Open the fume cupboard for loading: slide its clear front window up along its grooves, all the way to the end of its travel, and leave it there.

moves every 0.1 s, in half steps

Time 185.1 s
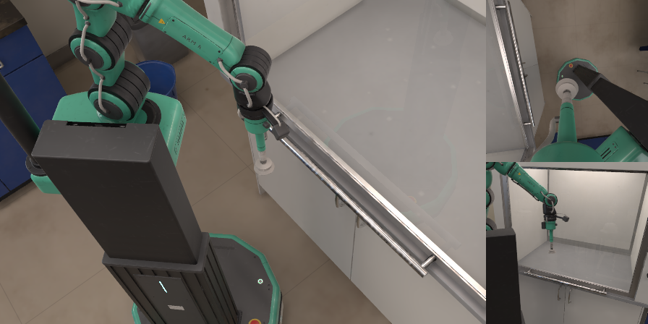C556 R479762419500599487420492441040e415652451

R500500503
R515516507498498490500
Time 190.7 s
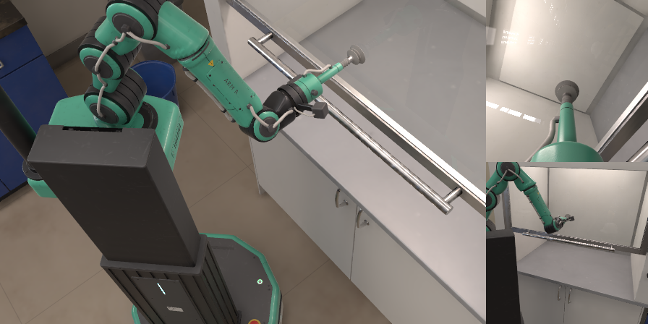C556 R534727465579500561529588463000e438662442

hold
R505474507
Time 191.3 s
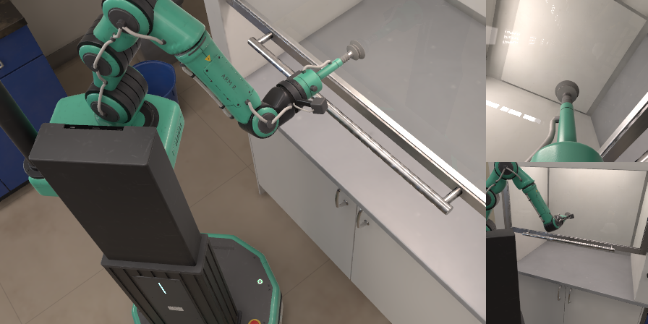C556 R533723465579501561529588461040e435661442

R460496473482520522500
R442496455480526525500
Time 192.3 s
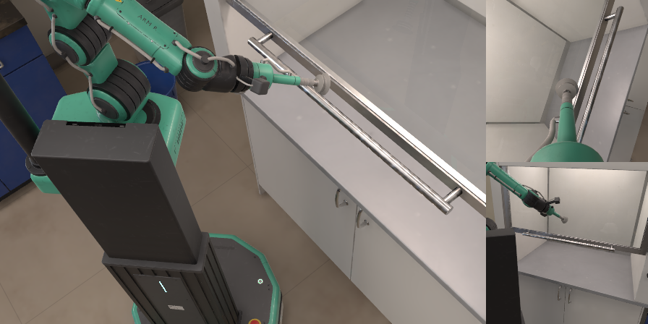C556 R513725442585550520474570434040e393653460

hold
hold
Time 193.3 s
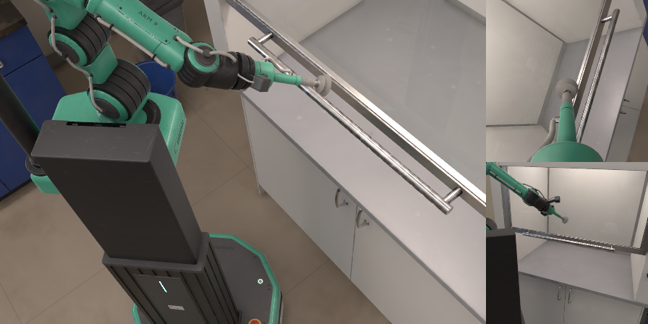C556 R513725442584551518472569433040e392653460

hold
hold
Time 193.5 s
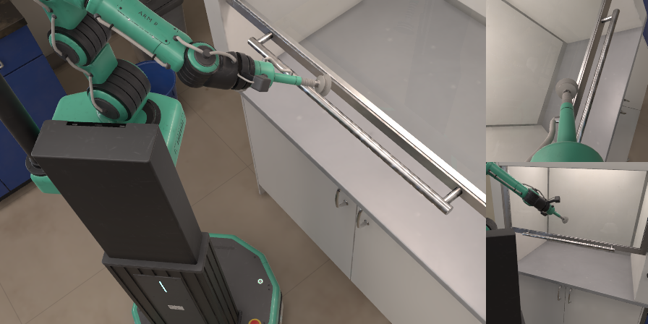C556 R513725442584551518472569433040e392653460

hold
hold
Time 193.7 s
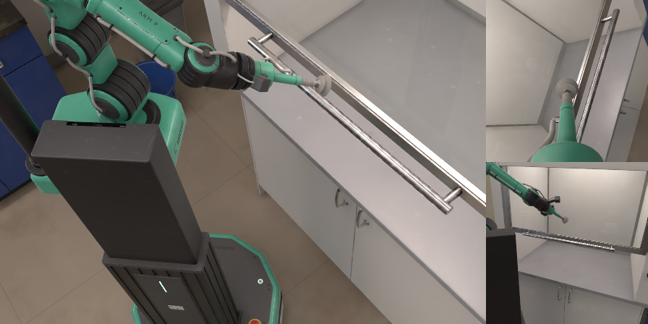C556 R513725442584551518472569433040e392653460

done
